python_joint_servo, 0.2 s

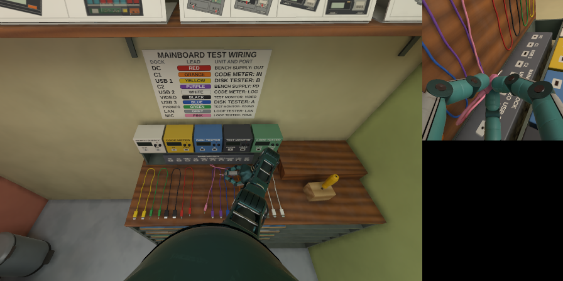R joints 30 35 50 16 -110 -74, 512 -79 95, 27 78 -57, 70 25 67, 7, tips 0 -14 152, 7 4 149, -12 7 152. Torso joints 807. Base. Head 0 50. Camera 107 -1 848, 64 0 -77, 0 -100 0
arm.servo_j([0.521, 0.612, 0.870, 0.277, -1.924, -1.291])
arm.gripper.move(0.007)
arm.move_thumb(0.000, -0.014, 0.152)
arm.move_index(0.007, 0.004, 0.149)
arm.move_middle(-0.012, 0.007, 0.152)
torso.move(0.807)
base.move(0.000, 0.000, 0.000)
head.move(0.001, 0.873)

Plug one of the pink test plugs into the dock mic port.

arm.servo_j([0.598, 0.595, 0.887, 0.389, -1.911, -1.019])
arm.gripper.move(0.000)
arm.move_thumb(0.000, -0.009, 0.150)
arm.move_middle(-0.007, 0.004, 0.149)
head.move(0.000, 0.871)
